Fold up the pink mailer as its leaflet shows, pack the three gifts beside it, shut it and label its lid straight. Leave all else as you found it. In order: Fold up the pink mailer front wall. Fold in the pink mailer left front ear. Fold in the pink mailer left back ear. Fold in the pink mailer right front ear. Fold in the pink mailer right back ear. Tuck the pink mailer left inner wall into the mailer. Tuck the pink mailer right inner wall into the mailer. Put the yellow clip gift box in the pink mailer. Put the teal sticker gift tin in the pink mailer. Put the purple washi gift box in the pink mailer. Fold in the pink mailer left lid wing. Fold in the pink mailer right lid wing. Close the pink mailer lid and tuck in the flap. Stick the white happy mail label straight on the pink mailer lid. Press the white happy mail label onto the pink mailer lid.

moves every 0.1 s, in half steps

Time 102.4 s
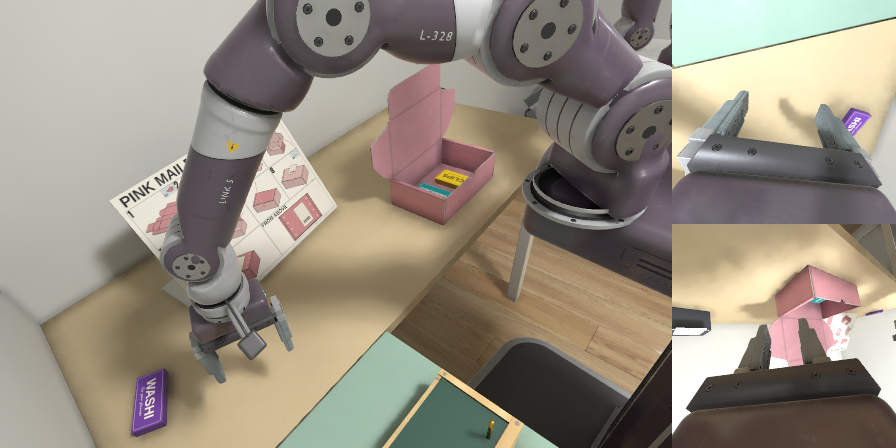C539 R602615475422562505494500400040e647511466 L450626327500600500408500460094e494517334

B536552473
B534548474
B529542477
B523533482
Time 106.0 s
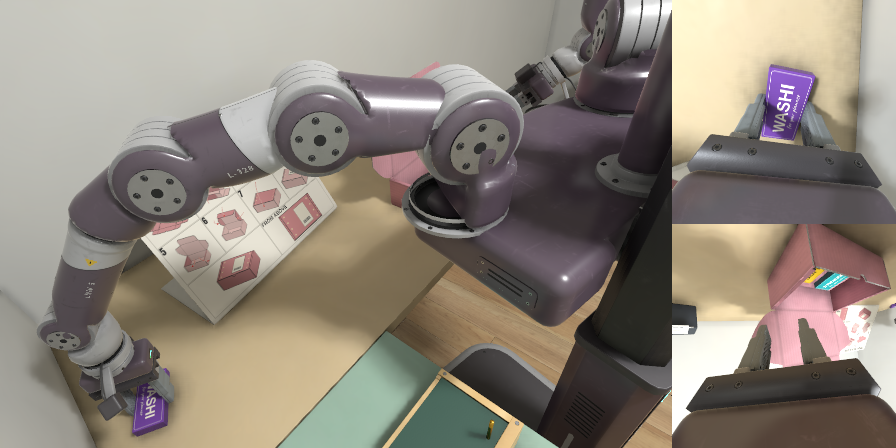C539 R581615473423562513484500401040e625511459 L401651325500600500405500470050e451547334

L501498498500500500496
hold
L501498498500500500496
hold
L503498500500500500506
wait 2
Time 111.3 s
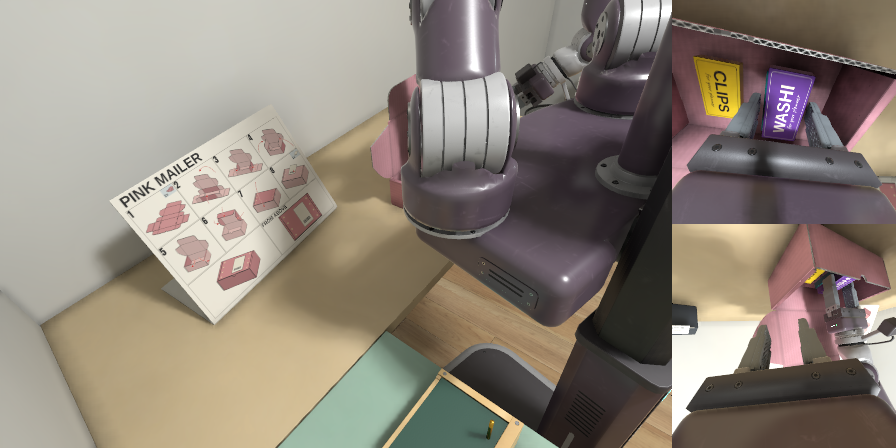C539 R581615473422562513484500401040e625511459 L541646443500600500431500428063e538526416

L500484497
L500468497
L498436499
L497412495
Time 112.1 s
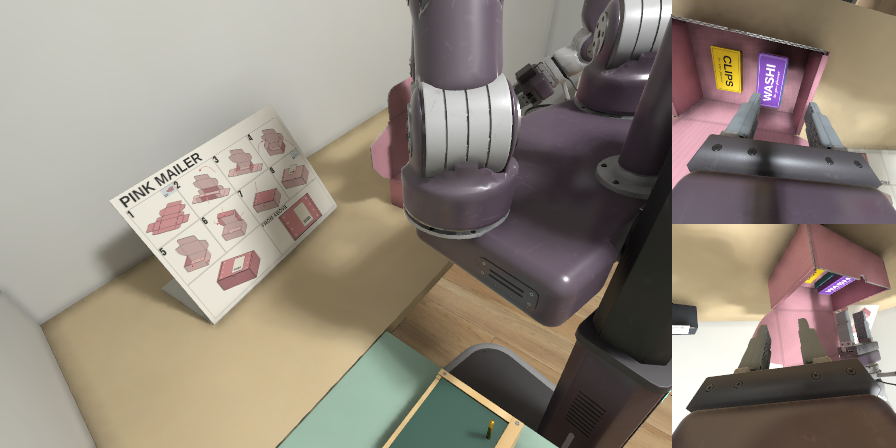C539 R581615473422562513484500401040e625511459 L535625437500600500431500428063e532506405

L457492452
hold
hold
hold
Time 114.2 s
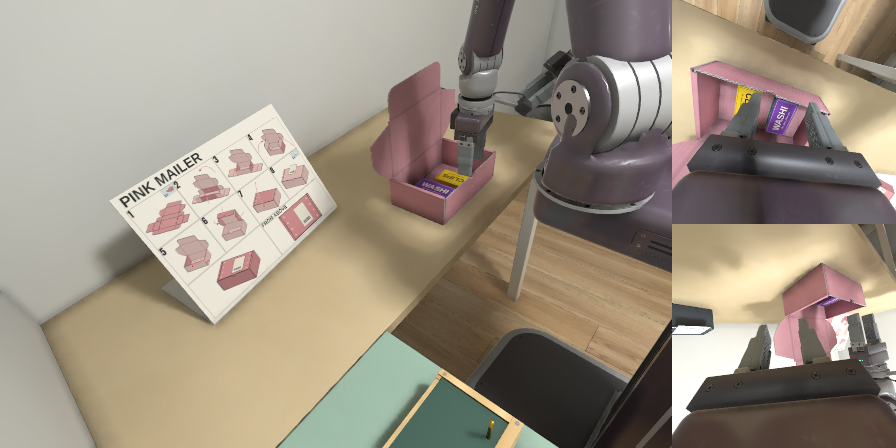C539 R606615485421562499501500400040e651511478 L561624434500600500444499417063e566504405

B485464521
B490476514
B496489507
hold
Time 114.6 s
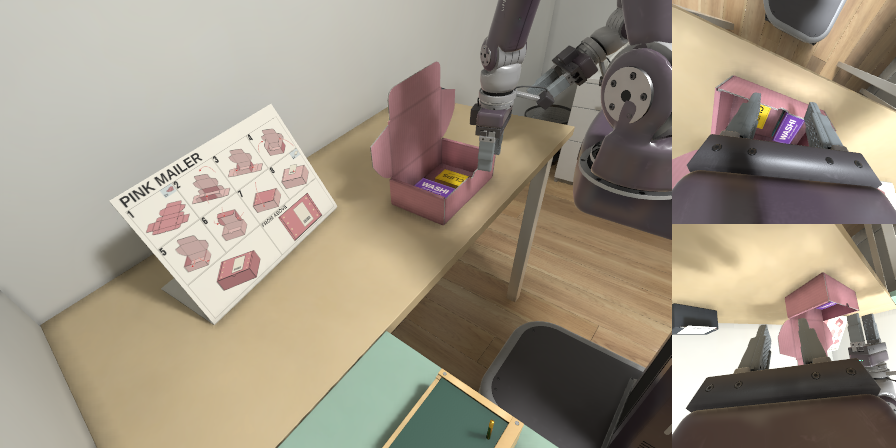C539 R612615488421562496505500400040e657510484 L570624435500600500448499415063e575504407

hold
hold
hold
hold
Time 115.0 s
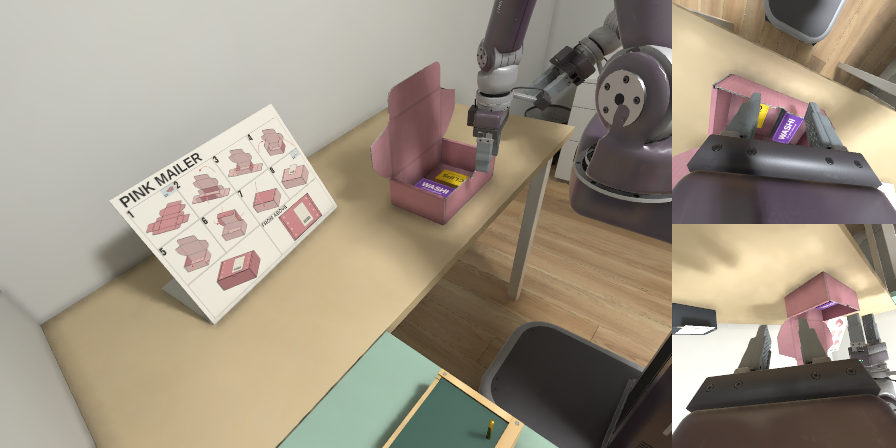C539 R611615488422562496505500400040e657511484 L569624435500600500448500415063e575504407

hold
hold
hold
L468494494518524507500
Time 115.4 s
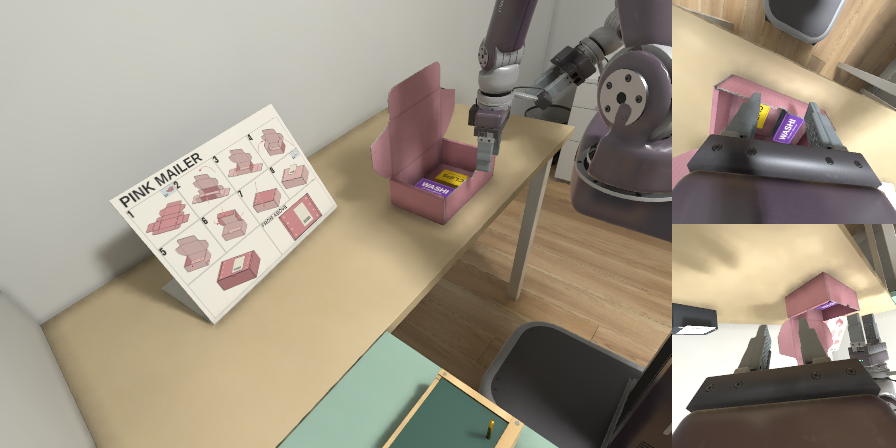C539 R611615488422562496505500400040e657511484 L569624435500600500448500415063e575504407

L440488493535544514500
L422484488547534523500
L419484488552514526500
L416484488553502531500
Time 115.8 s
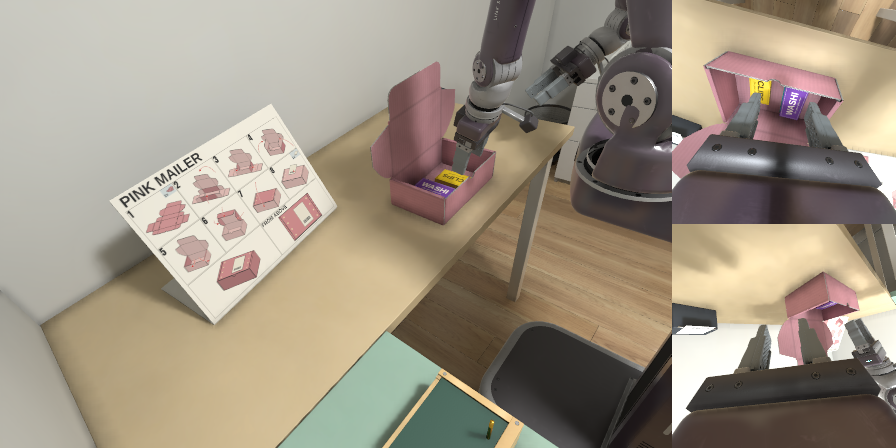C539 R611615488422562496505500400040e657511484 L555622434489595530430514430063e569501399

R493494498501496502500 L419484488551496535500
R458476491502480506500 L419484488547494540500
R419454485504460509500 L420484487544498542489
R398442481506448511500 L431488481531522535500
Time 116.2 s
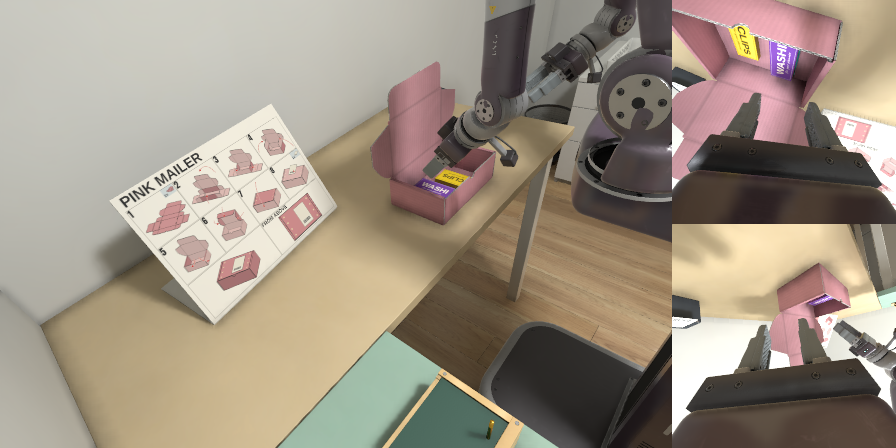C539 R603611487421559486519502402040e650508483 L539619432466574558427518434052e560508395

R395440479505446514500 L445490476516546525489
R395440479504446515500 L454492472508560521500
R398440481504448515500 L457492469507562520489
R401440481506448515500 L457492469504562519500
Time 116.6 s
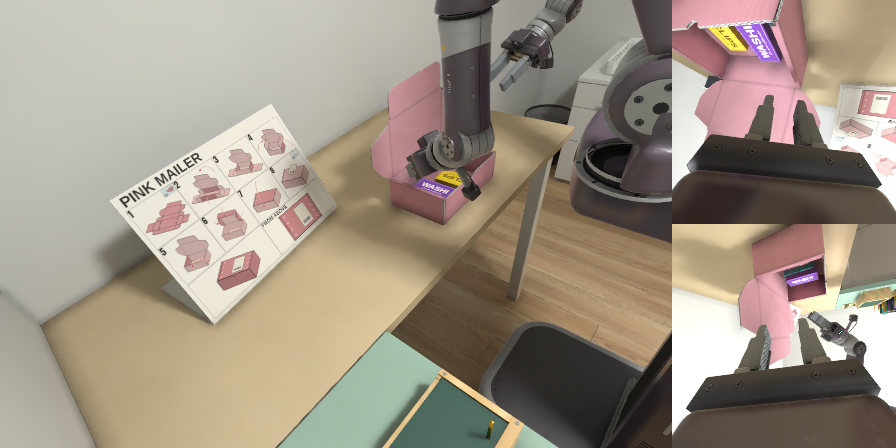C539 R581599483427553458554508416040e633505480 L528617427481564574406509468030e543512382

R404440484501450514500 L455492473506562518500
R406442505484468505500 L450494480508560511500
R412448526466488495500 L447494482511556504500
R423466530474498495500 L444494489512554499500
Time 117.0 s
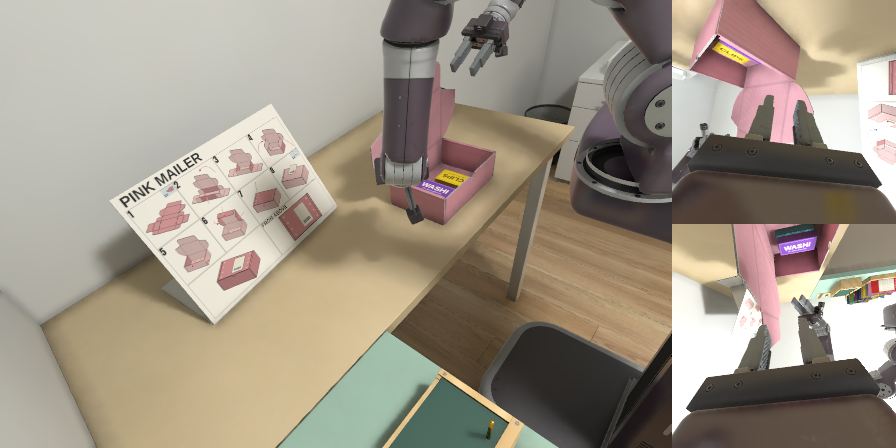C539 R562588484438546436572502431040e621510481 L518616423508558581400500510030e529516371

R436486518487500500495 L446496498510552497500
R448502491 L444496509506540498500
R455512466500502503495 L441496521503524498500
R458518454 L443496537502516499500
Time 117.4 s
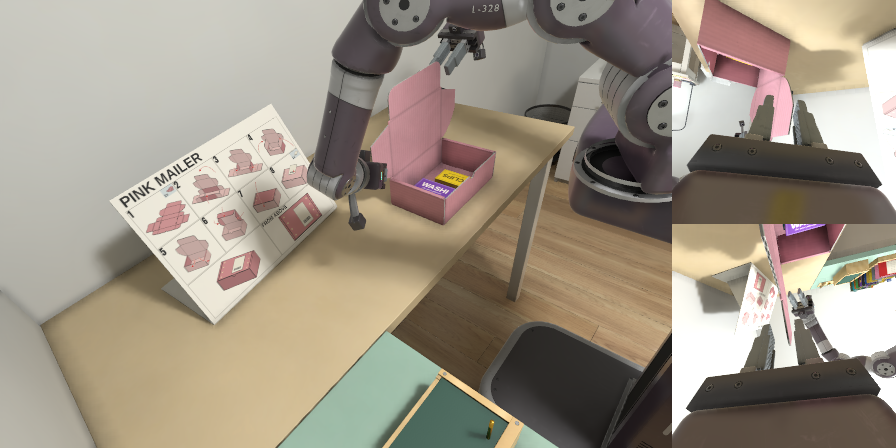C539 R550588483438542434573498431030e614515480 L505615425532554578407501538030e519525371

R458518454501502502486 L446498548502512499500
R467516465 L457498559502506499500
R481510477500500500484 L474498566500502500500
R494504489 L503496568
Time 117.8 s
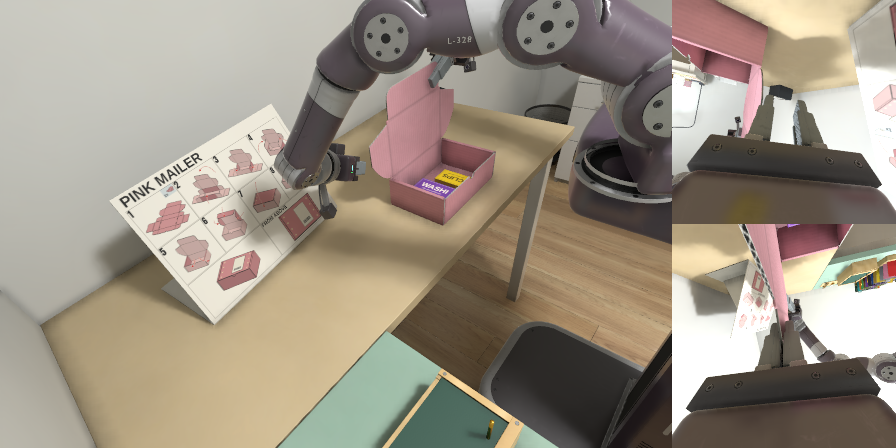C539 R543591476438542434572499431007e609516477 L495615434538553576410502544030e516533378

L525496564
L525496541
L512498516
hold
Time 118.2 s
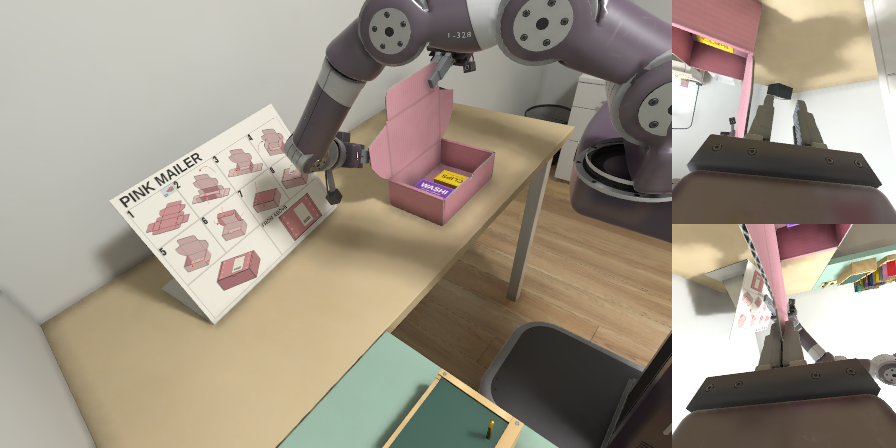C539 R543591475438542434572499431006e608516477 L498615445538554576410502543030e518533383

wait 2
L502498499
L503498500
L504498502
hold
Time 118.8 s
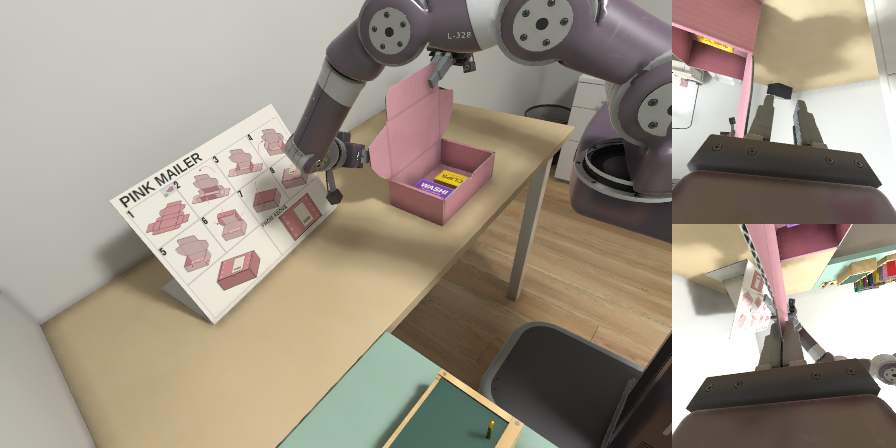C539 R543591475438542434572499431006e609516477 L498615445538553576410502543030e518533383

hold
hold
L507498482503506498520
L516498468507514492530
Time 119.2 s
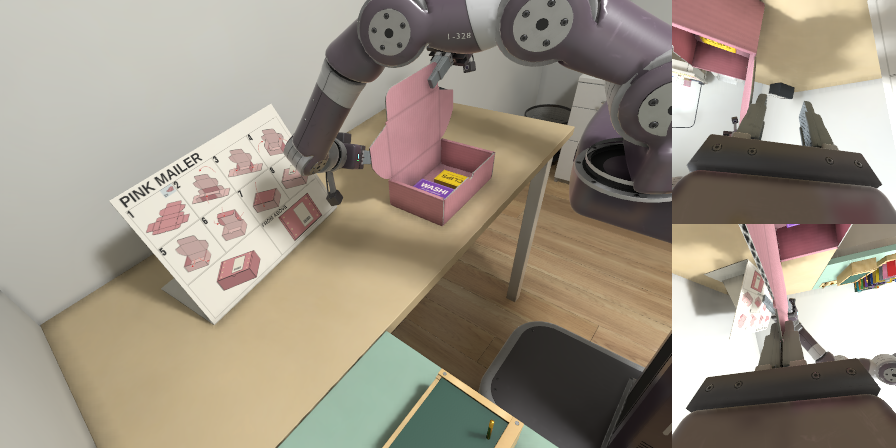C539 R543591475438542434573499431006e608516477 L499615443540552575411502546059e518533383

L533498468508520491500
L551498477511524492500
L562496493512524493500
L569496509510524493500
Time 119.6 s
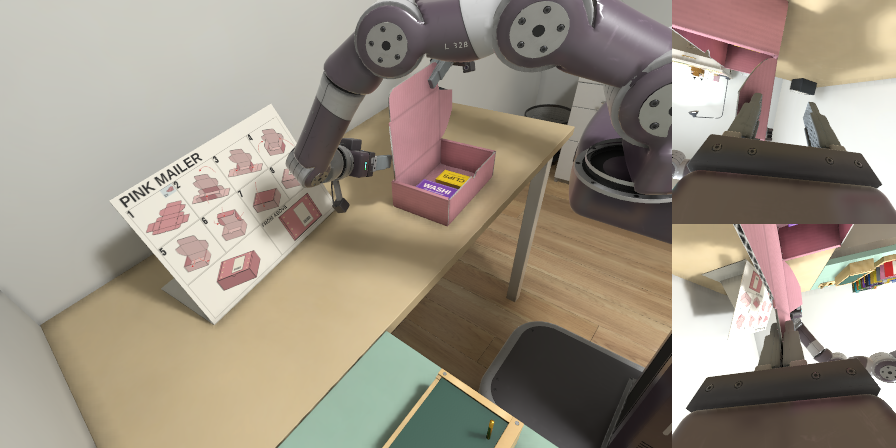C539 R543591475439542433573498432007e608516477 L509614440555544571420503560059e517536382

L567496530505524496500
L558498544502520499496
L544498549502516499500
L532500546500512500484
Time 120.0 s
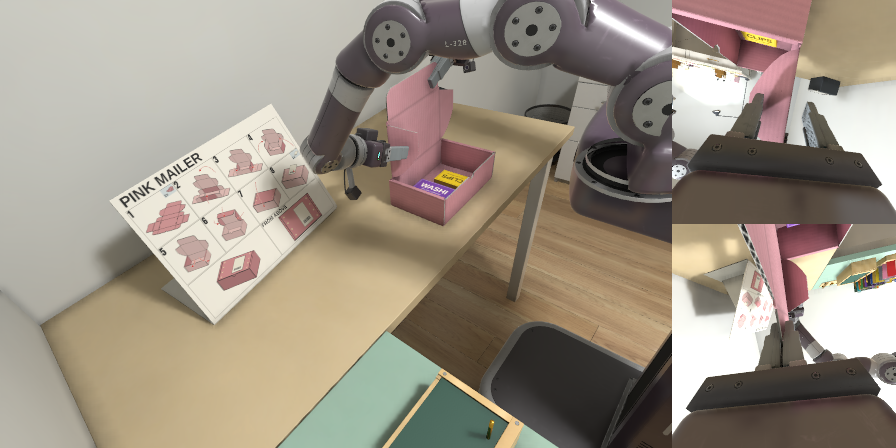C539 R543591475438542434572499431007e608516477 L520614448565542564429503570043e520538389

L522498536500510500500
L517498522500508500500
L510498510
hold
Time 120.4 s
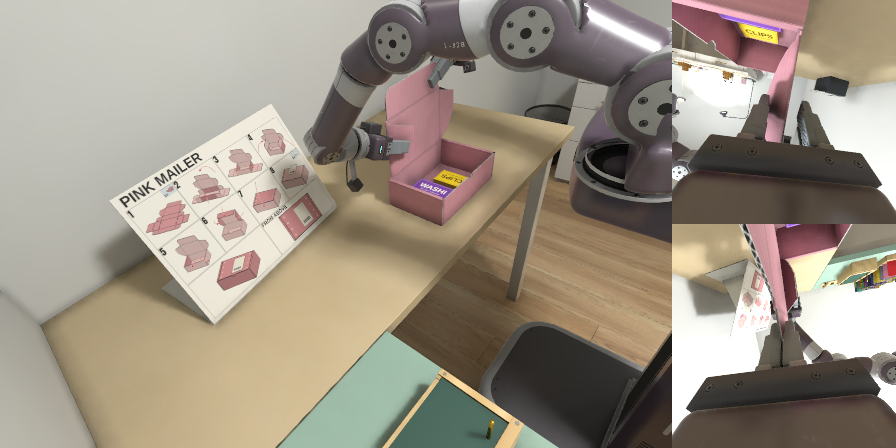C539 R543591475438542434572499431006e609516477 L522614452568542560433503574041e521540394

hold
L502498499500500500460
hold
hold
hold
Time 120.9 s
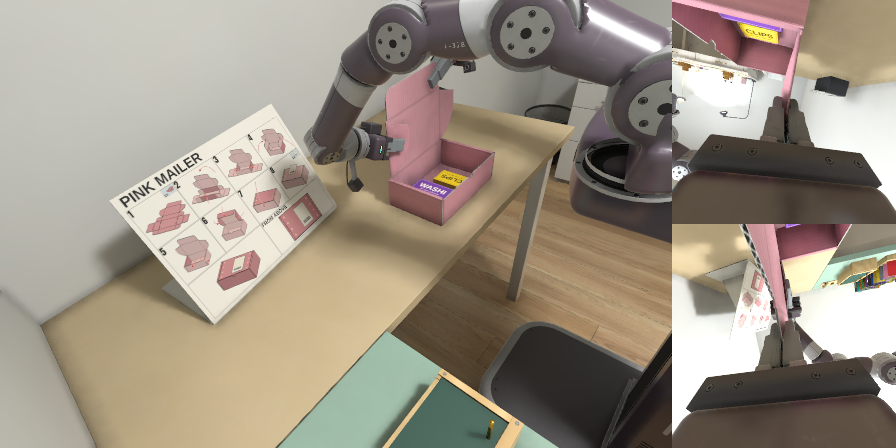C539 R543591475438542434572498431006e609516477 L522614452568542560433503574009e522540394

R502502499500500500523
hold
hold
hold
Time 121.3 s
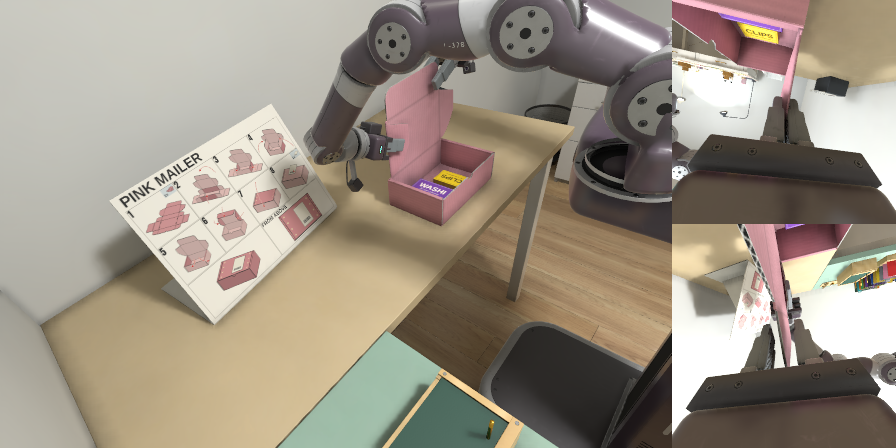C539 R542591475438542434572498431029e608516477 L522614453568542560433503574009e522539394

R507496502 L502498499
R523494521
R539494543499500498500
R543494555
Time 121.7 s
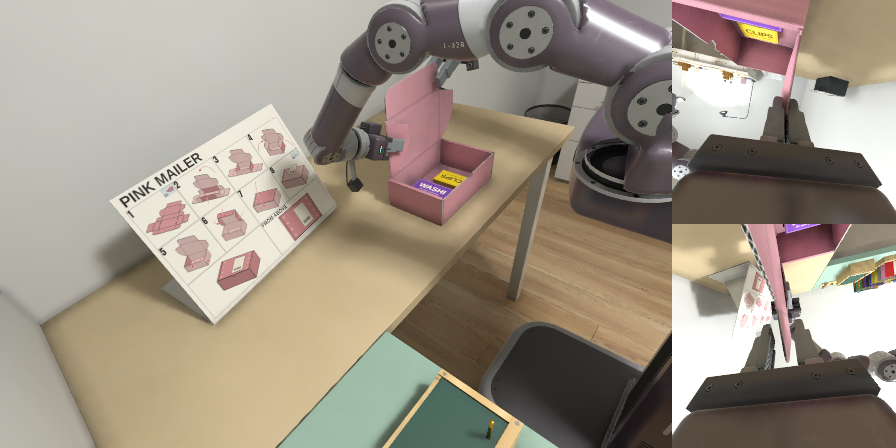C539 R546591480438542434572498431029e611517479 L522614452568542560433503574009e522539394

R537496560
R520502560500506497500
R505506561504514495500
R496518555506520495500
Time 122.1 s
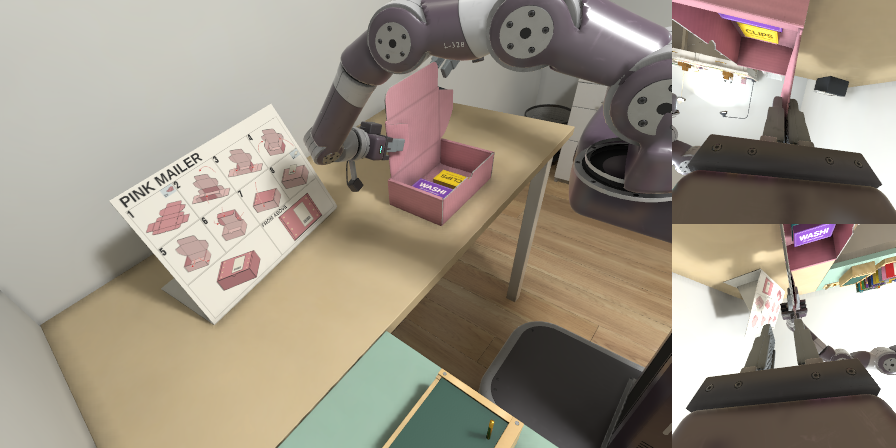C539 R551591491437543436570497429029e615520485 L522614453568542560433503574009e522539394

R493532548506520495500
R496554535507522492500
R502574523507524492500
R507592510507526492500
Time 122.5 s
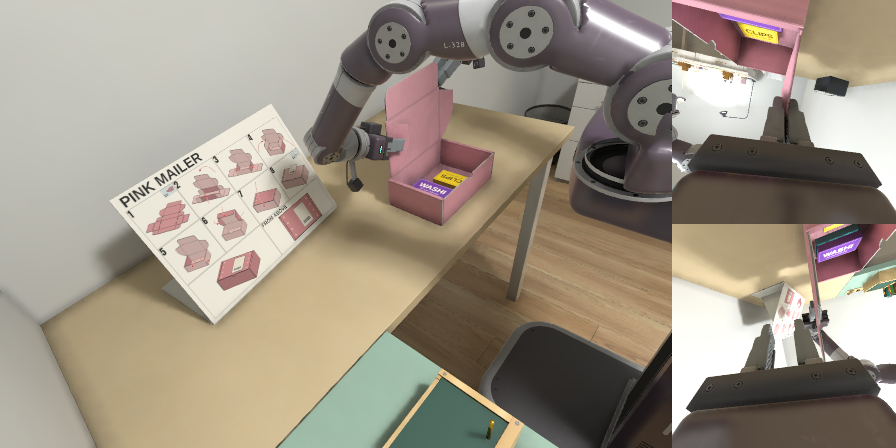C539 R550602501430550449557497418029e616525487 L522614453568542560433503574009e522539394

R511596504507524492500
R509566498505516494500
R506524498502506496500
hold
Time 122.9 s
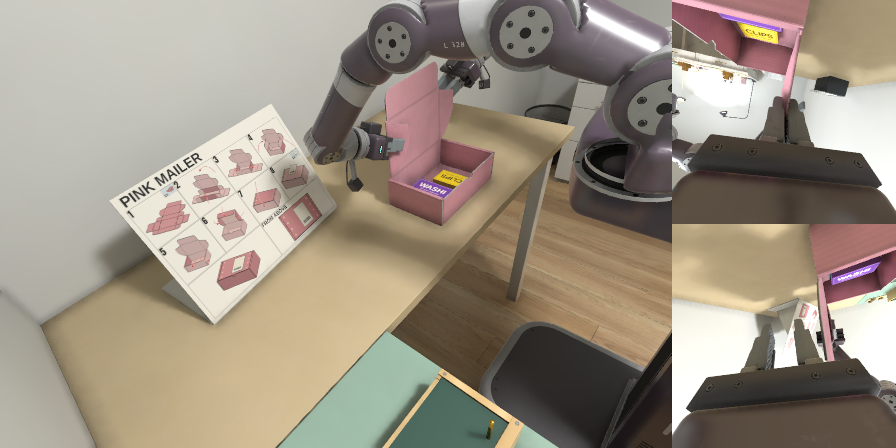C539 R551615502426554459548497412029e616530488 L522614453568542560433503574009e522539394

hold
R516498485498492504520
R530498473496486508530
R532498459494480512500
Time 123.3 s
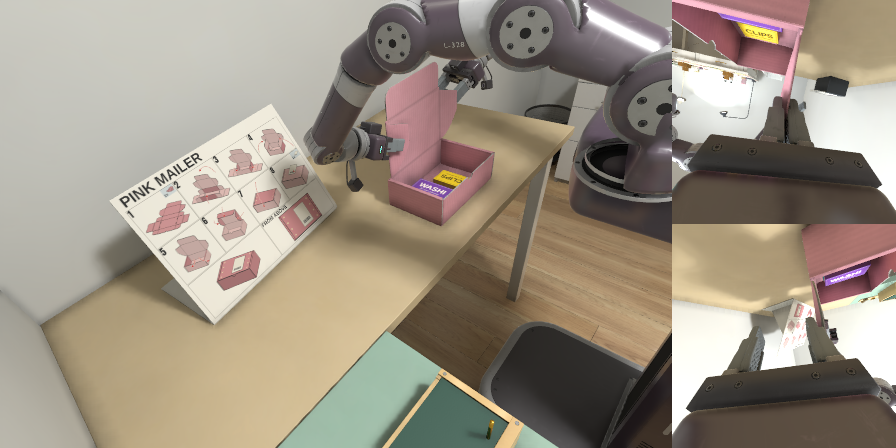C539 R554615499427551454552497415059e617530489 L522614453568542560433503574009e522539394

R526498448494478512500
R511498437493476510500
R493498430493474508500
R476498433495476504500
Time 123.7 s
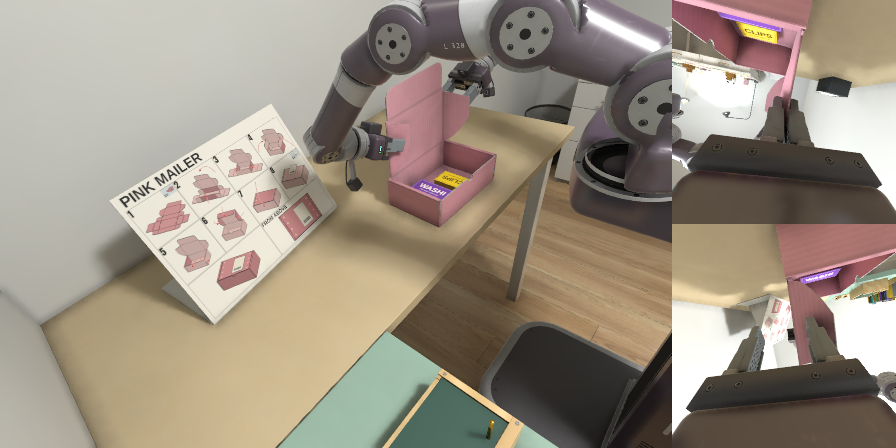C539 R556615488432544441565498424059e615532489 L522614452569542559434503575009e521540394

R461498441497480502496
R454498455498484501500
R455498466500488500484
R466498478500490500500
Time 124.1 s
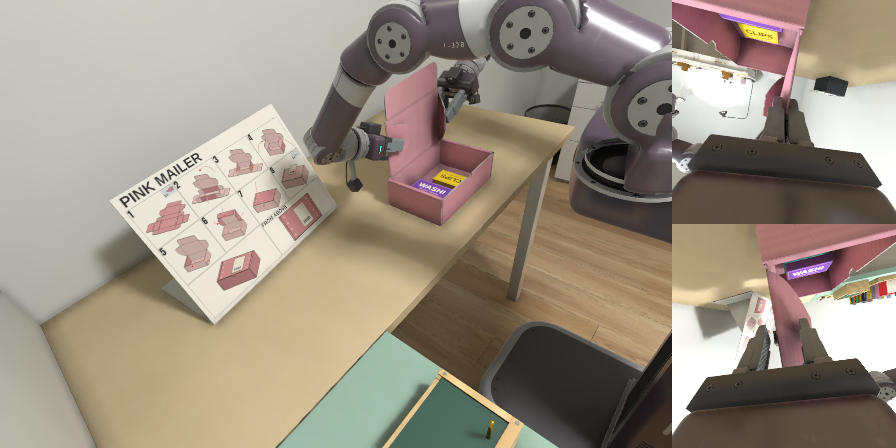C539 R548615478440542432574497433040e607535485 L522614453568542560432503574009e521539393

R478498484500492500500
R490498490
hold
hold
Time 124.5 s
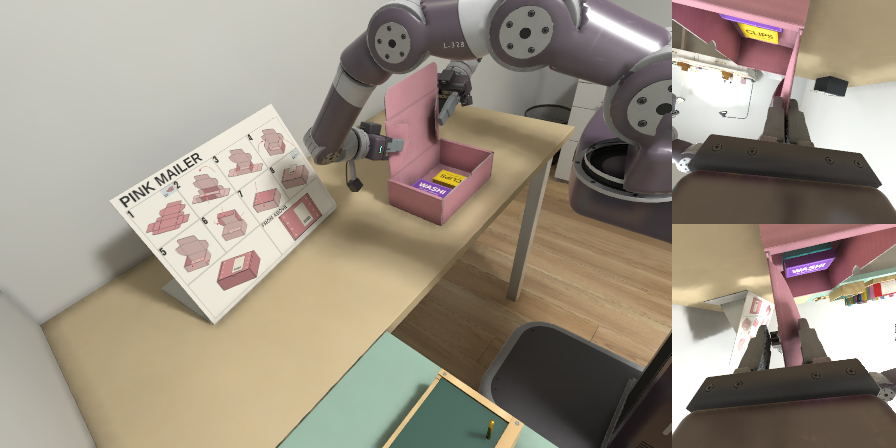C539 R545615476443543430577497436040e605536483 L522614453568542560432503574009e522539393

R502498499501500502460
hold
hold
hold
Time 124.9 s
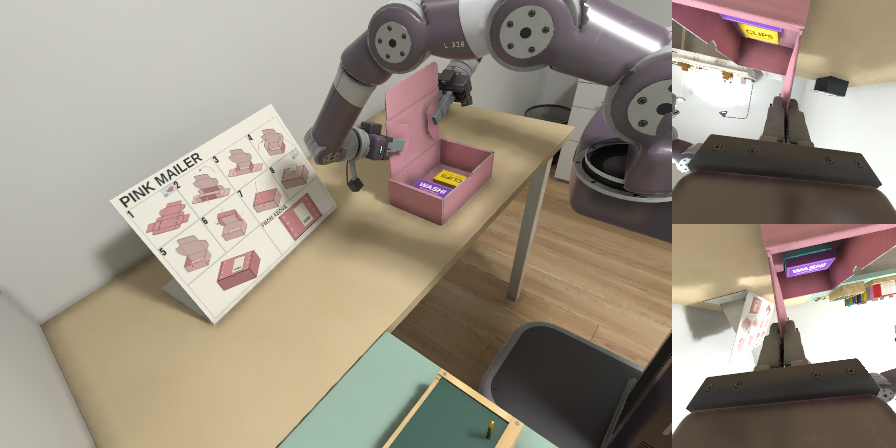C539 R545615476443542430577498436009e605536483 L522614453568542560433503574009e522539394

R502498499500502500516
R502498499500504500500
R503498500500508500533
R506498501500510500500
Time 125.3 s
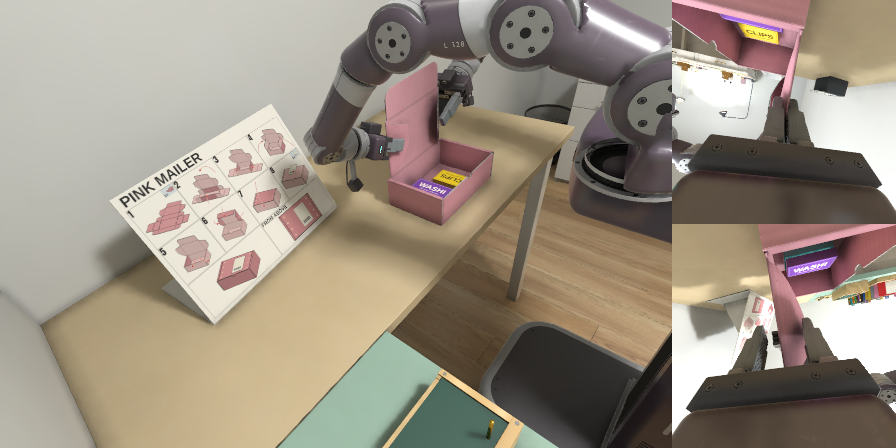C539 R545615476441542432575497433050e605535483 L522614453568542560432503574009e522539393

R508498501500510500510
R522498513
R539498526
R547490540
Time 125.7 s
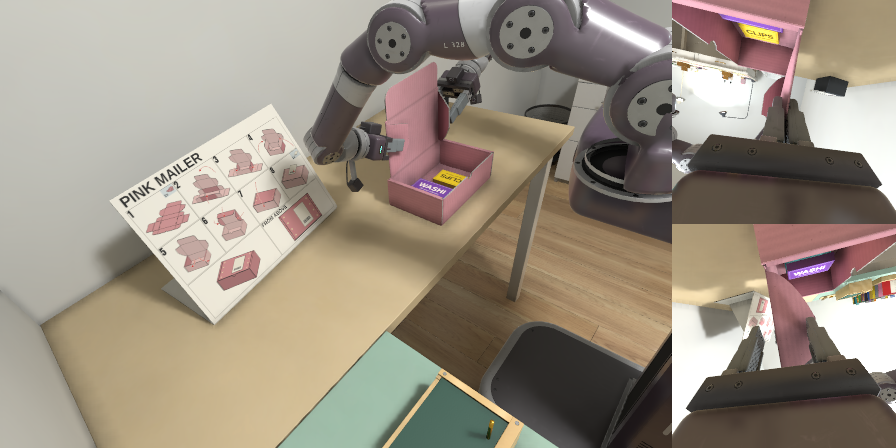C539 R551615480438542434572498431060e609534485 L522614453568542560432503574009e522539394

R543478545502500499490
R531460539505500494500
R517442527512500489490
R502430516516500485500
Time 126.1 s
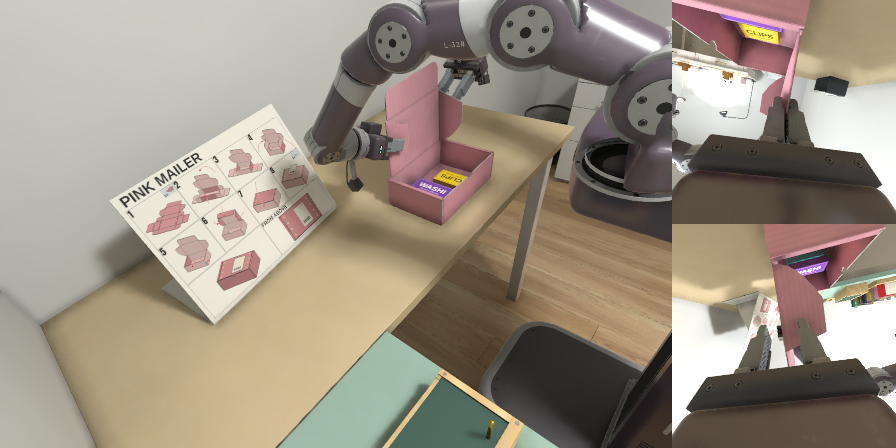C539 R556606488440549437572498430040e614527487 L522614453568542560433503574009e522539393

R491424512518498484490
R482428513517498482500
R476436515518498481490
R470446510520500480500
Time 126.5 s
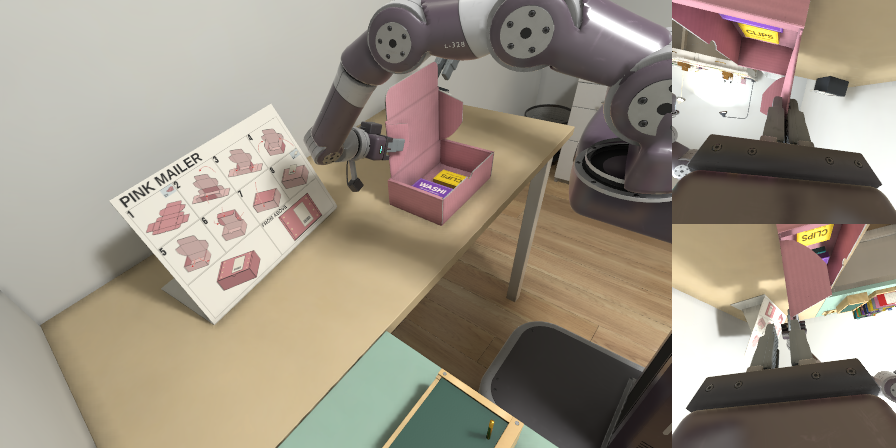C539 R552592491448564444572497431020e614514480 L522614453568542560433503574009e522539394

R465456503520500480500
R458466494521500482500
R454478482520498483500
R453486470520498483500
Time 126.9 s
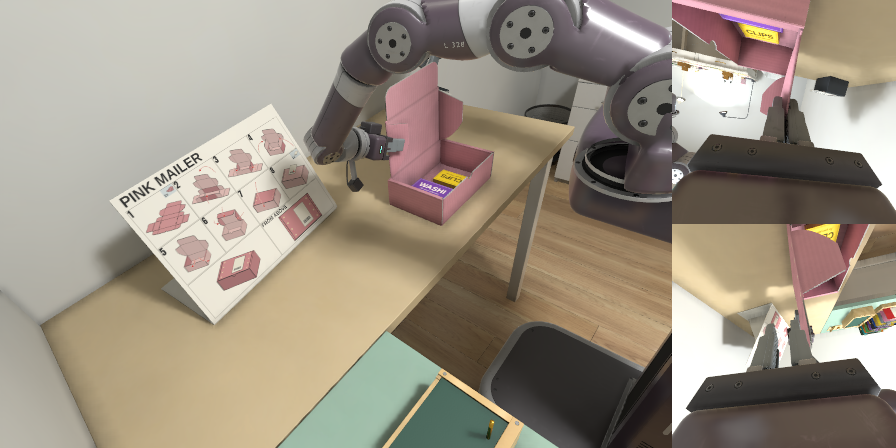C539 R543586489458578454572498431020e609508472 L522614453568542560433503574009e522539394

R454492462520500483500
R457494455515500486500
R460496453510500490500
R463498453507500492500
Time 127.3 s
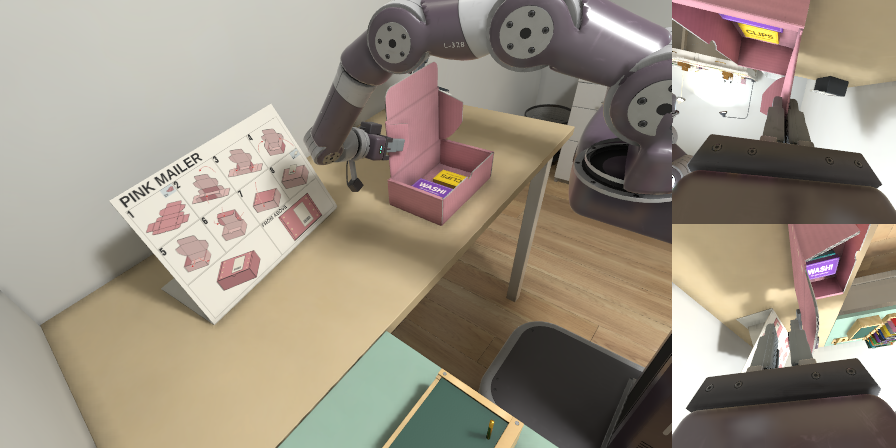C539 R534586480467586462572497431020e603506464 L522614453568542560433503574009e522539394

R467498455506500495500
R480498470
hold
hold
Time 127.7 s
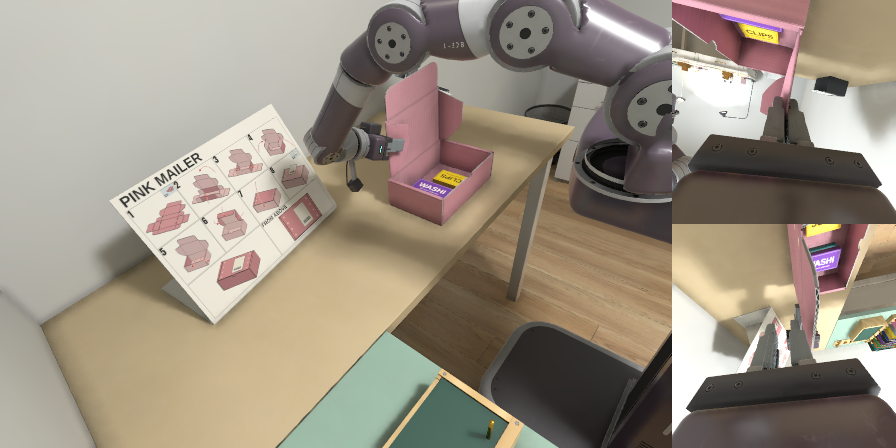C539 R530586475468588464572498431020e600506460 L522614452568542560433503574009e522539394

hold
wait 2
R504498499
hold
R503498500
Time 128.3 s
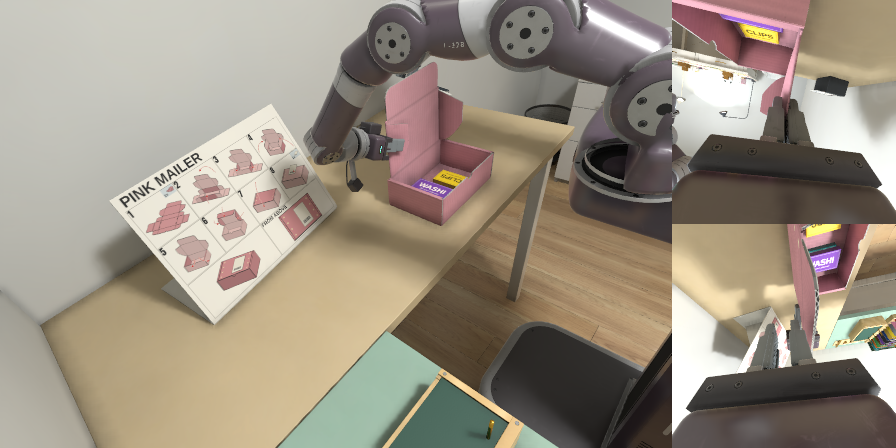C539 R530586475468587464572498431020e600505460 L522614453568542560433503574009e522539394

hold
hold
R513498488500500500520
R523498478500498500540
R528502474
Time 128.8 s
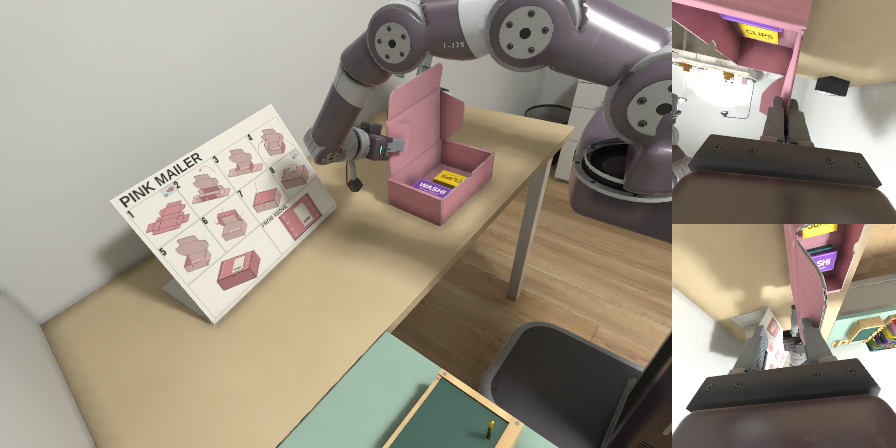C539 R533586473468587464573498431059e601503459 L522614452569542559434502575009e522539394

R527512475
R530528473
R531544472
R524556479
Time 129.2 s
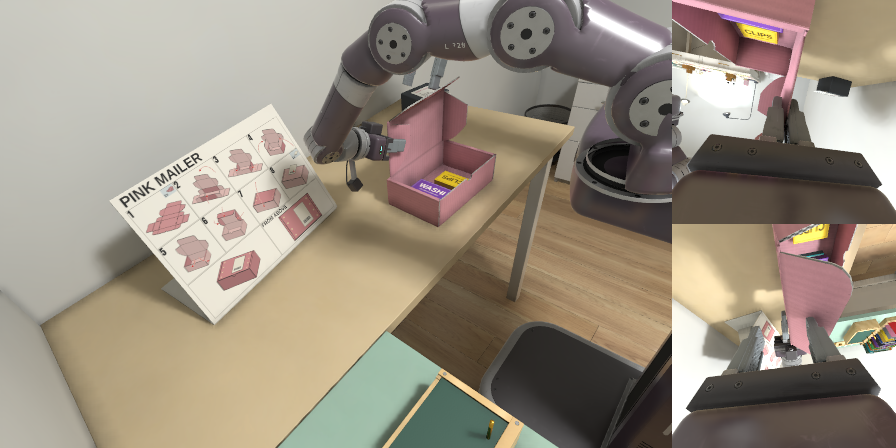C539 R538591468468587463572498431060e603501457 L523614452569542559434502575009e522540394

R517560490
R506558498
R501556504502500499496
R492550513
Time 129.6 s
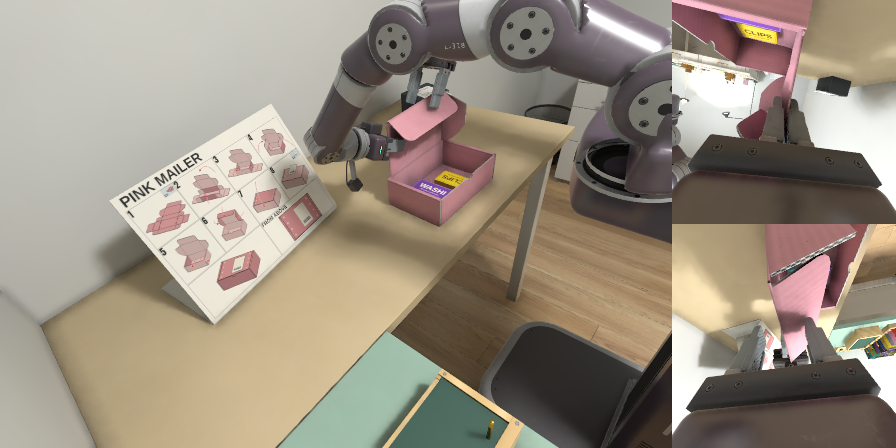C539 R538602468468587463572497431056e600505459 L522614452568542560433503574009e522540394

R486542518
R488522514
R496510505
hold
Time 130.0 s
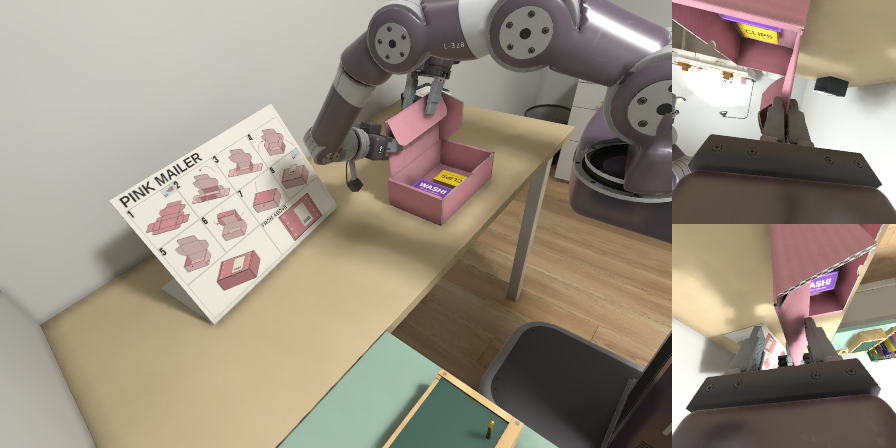C539 R536606470469587463573497431056e598510461 L522614453568542560433503574009e522540394

hold
hold
R502500499501500502493 L502498499500500500517
R508490491499500498500 L500498500500496500500
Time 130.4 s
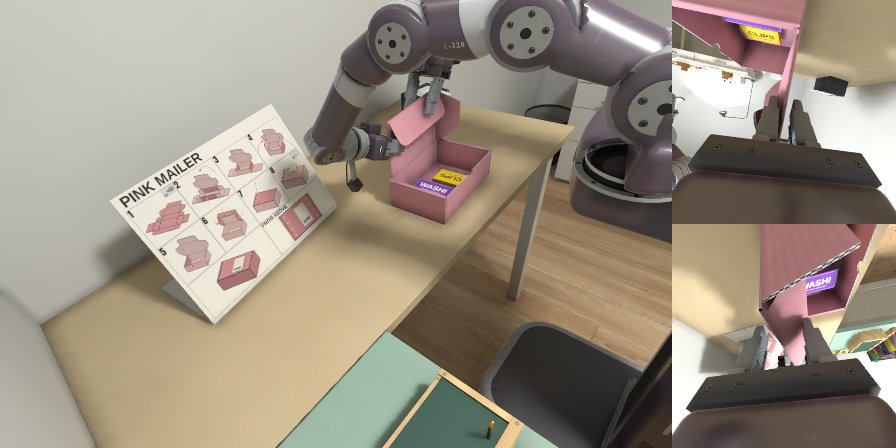C539 R536605469469587463573497431049e598510461 L522614453568542561432503573026e522540394

R515478484496500495494 L500498500501492502531
R521472477494500495500 L500498500501490502500
R521472477494500495500 L496498495501490502510
R514480485 L487498480
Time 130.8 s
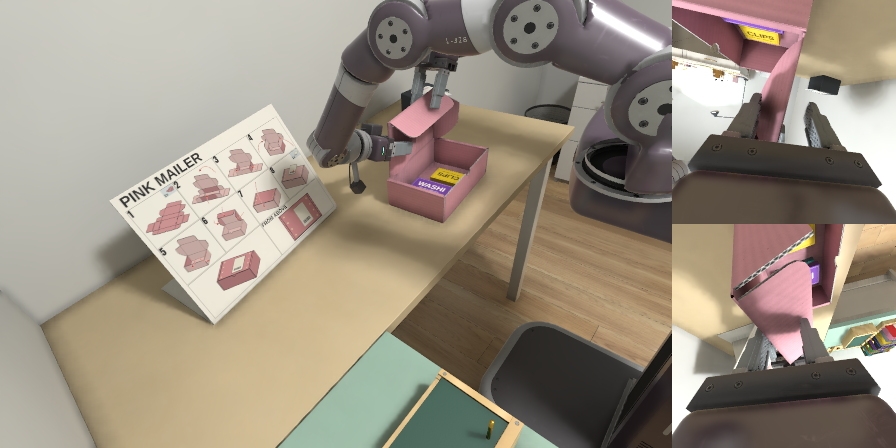C539 R540601465472587460572491431044e600506459 L521614452563542565428502569061e522538392

L474498462
L456498458
R502500499 L442500466498500501490
R506502495 L441506491493500510500
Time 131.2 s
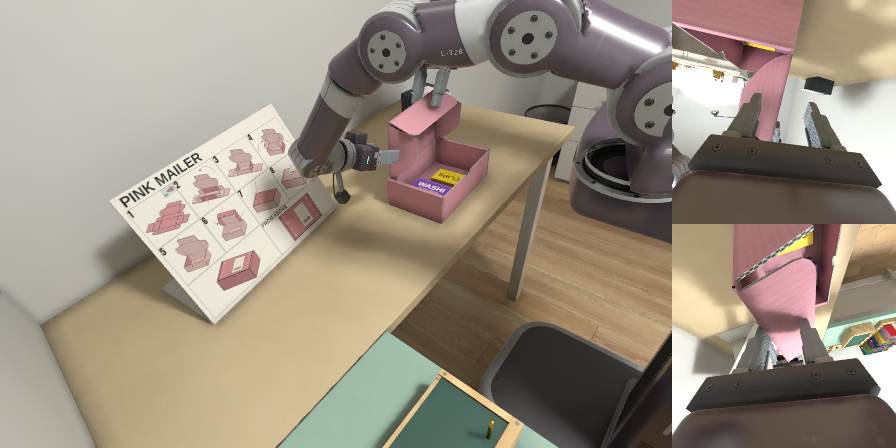C539 R540600465472587460572491431044e600505458 L511615445563543565427502569051e518540387

R511504492 L449514523484500522480
R520510483505500506500 L471520551474500529500
R528514477510500510504 L494526566469500533500
R531518475509500508500 L523530565471500529500
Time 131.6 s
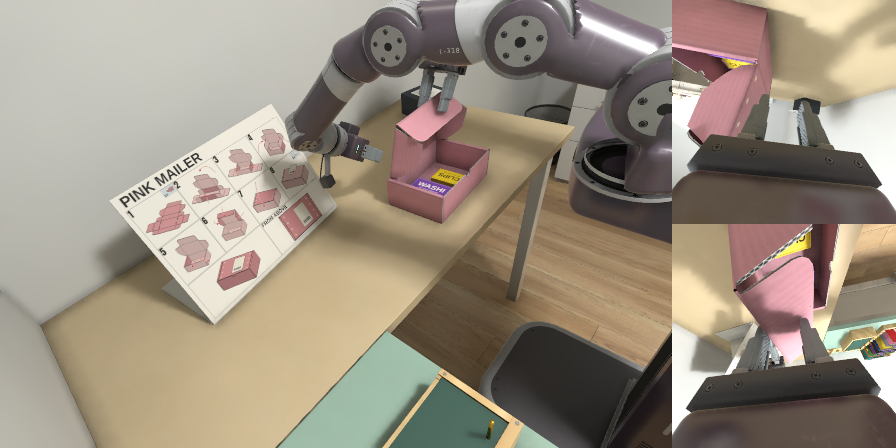C539 R544602462468588464572498431044e602502456 L506620455553565555428500569041e520540393

R529522476 L545532557478498524500
R527524475501500502500 L554536549482498519500
R525526477501498502510 L555536547483500518500
R522526479502498503500 L555536541485500516500
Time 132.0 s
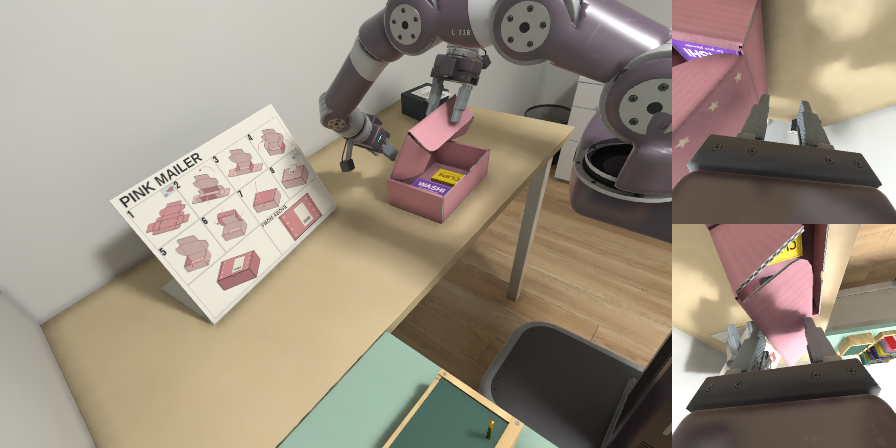C539 R549607457466587465573500432054e604501454 L516627465543578545427500569041e529537403

R520528480504500502497 L553534535486500515500
R518530481 L553532531487500512500
R517532482502500503506 L550530530488500511500
R515536484505500506500e488514504 L545524527e522506519
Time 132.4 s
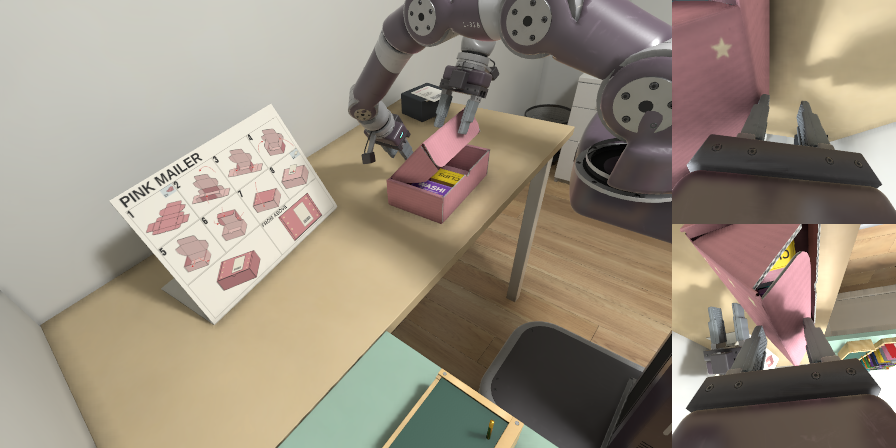C539 R552612454465588467573504431052e603502454 L526634471537585538428500569041e537538411

R514540485506500508500 L537516520
R510528490506500505500 L523508511
hold
R500502497500500500497 L506500498500500500500
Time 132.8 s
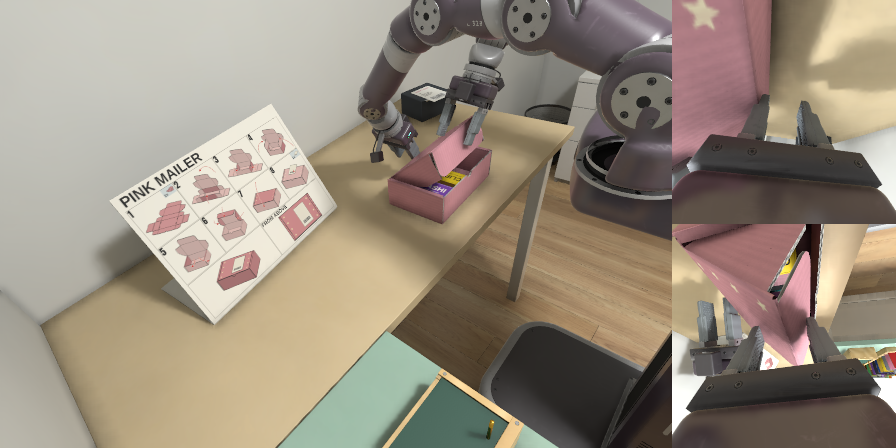C539 R554618452461587471572509431060e602504454 L530636474536585538427500569040e539538414

R500500497500500500509
R499500498500500500490
R500498500
R500498500498500501510
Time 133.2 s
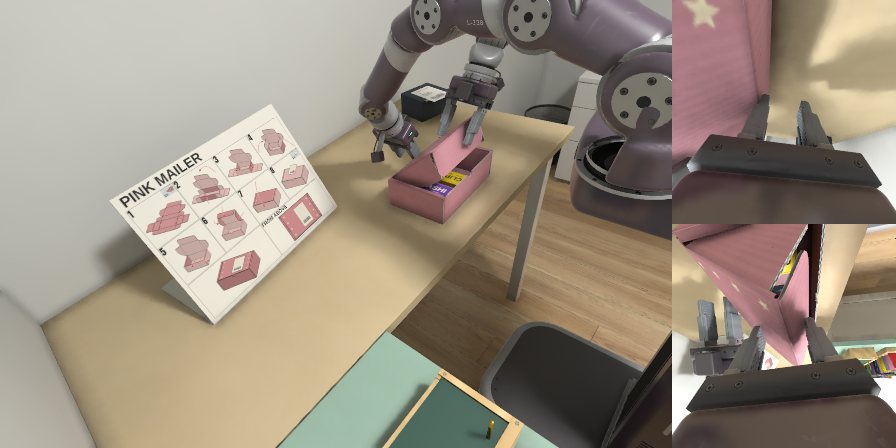C539 R554617452461587471572509431056e602504454 L531636474536585538427500569040e540538414

R500500500499500498503
hold
R500500497500500500500
hold
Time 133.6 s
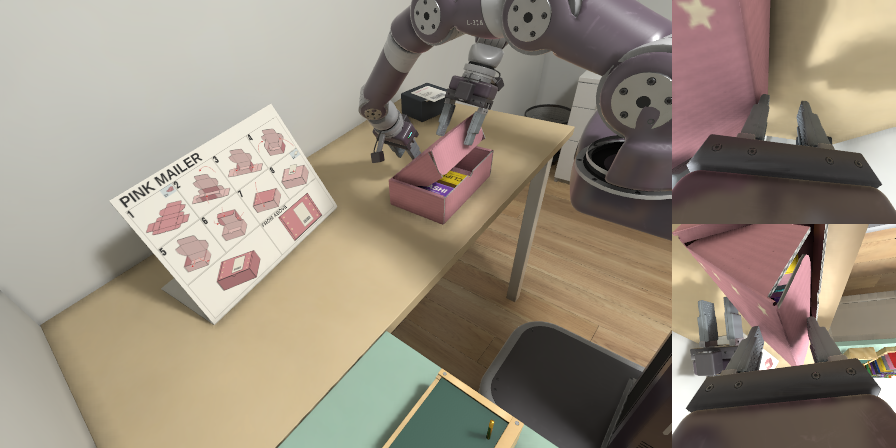C539 R554618452461587471572509432062e602504454 L531636474536585538427500569041e540538414

R500500497500500500497
hold
hold
R509516496507496510500
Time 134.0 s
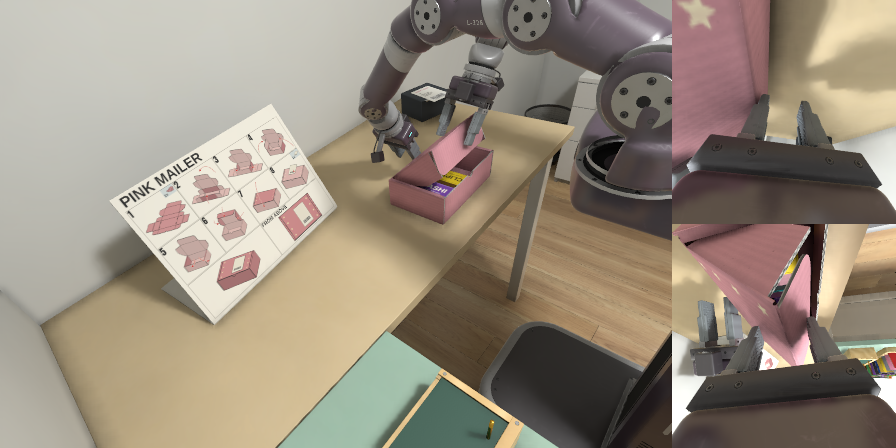C539 R554618452461587471572509431062e602504454 L531636474536585538427500569041e540538414

R517532492516494521505
R518536494517496520500
R512528496515500514500
R508522494511500512497
